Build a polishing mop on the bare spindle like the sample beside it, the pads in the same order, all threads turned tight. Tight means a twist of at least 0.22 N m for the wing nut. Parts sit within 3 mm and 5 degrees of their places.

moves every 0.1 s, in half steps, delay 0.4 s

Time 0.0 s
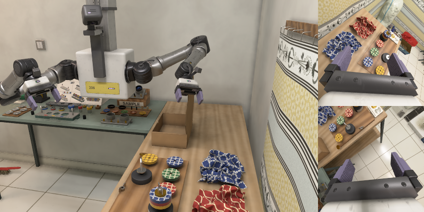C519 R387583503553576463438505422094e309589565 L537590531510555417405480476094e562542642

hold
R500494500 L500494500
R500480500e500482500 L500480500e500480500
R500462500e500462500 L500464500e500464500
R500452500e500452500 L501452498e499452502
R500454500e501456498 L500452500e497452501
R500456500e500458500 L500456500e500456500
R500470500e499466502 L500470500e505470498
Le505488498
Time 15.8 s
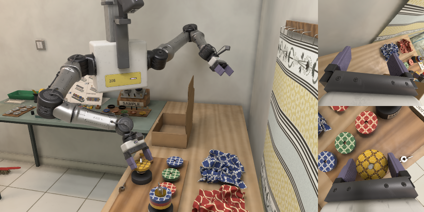C519 R483650493545577454429500430079e386585512 L597577609554555437435480427094e556529715

hold
hold
hold
hold
R500478500
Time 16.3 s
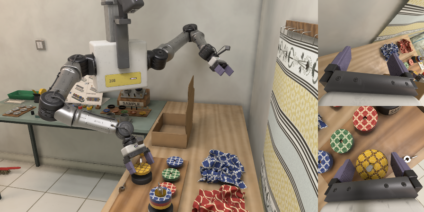C519 R483653493545577454429500430094e386588512 L597577609554555437435480427094e556529715

R502456496500502500500
R512444484500508500500
R528446471498518499500
R547456454497528496500
R560468441497532496500
R565480432496536498500
R566484430496536498500
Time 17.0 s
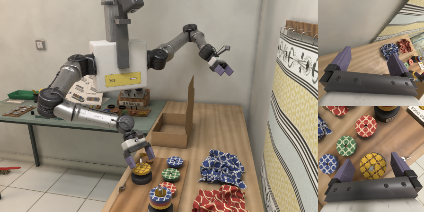C519 R485645491543577452426500433094e387584511 L596577609554555437435480427094e556529715

R563494435496534498500
R557502443496532498500
R541516458496524498500
R526526475498514499500
R511536487
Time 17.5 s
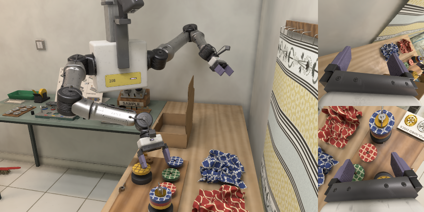C519 R499638476530575441411500455094e406582512 L597577609555555437435480427094e556529715

R504536495
R500524500
R500508500
hold
hold
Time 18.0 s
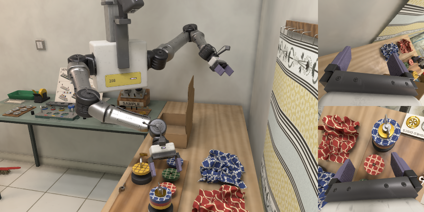C519 R509643466519574435404500472094e424586518 L597577609555555437435480427094e556529715

hold
R500520500
R499540497498500499500
R500554500
R500556500
R498550499
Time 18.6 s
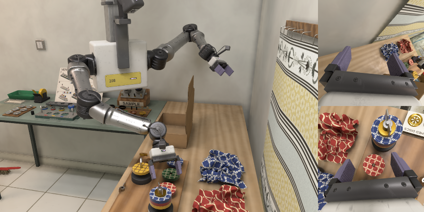C519 R509646466520573435404500472094e424588519 L597577609554555437435480427094e556529715

R500538500
R500520500
R500506500
hold
R498500499499500502480
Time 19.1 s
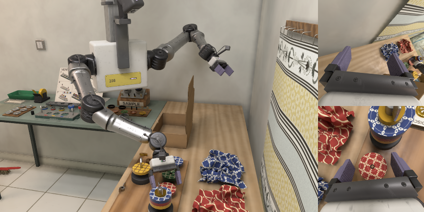C519 R509658466520573434404501472094e428595522 L597577609555555437435480427094e556529715

hold
hold
hold
hold
hold
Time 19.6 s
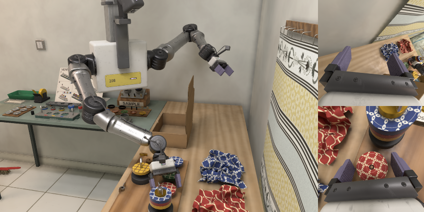C519 R509661466520573434404500472094e428597523 L597577609554555437435480427094e556529715

hold
hold
hold
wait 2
R500500500500500500492
hold
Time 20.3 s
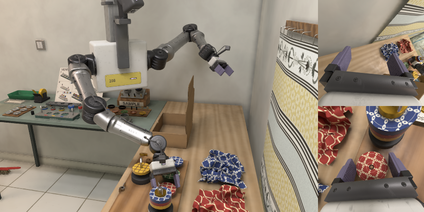C519 R509661466519573434404500472080e429597523 L597577609554555437435480427094e556529715

hold
R500476500
R498450504e484466479
R489424508500496500500
R477414520500490500500
R465408534500482500500
R456414545502478501500
R448434552503478499500
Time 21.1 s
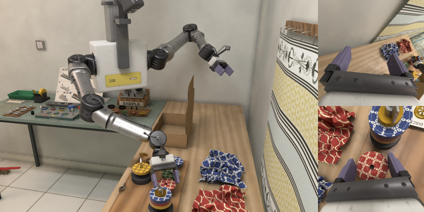C519 R508654467520573434404500471079e427594521 L597577609554555437435480427094e556529715

R443458557503480499500
R440482564500480500500
R436498567499482502500
R442504559500488500500
R456506543502492501500
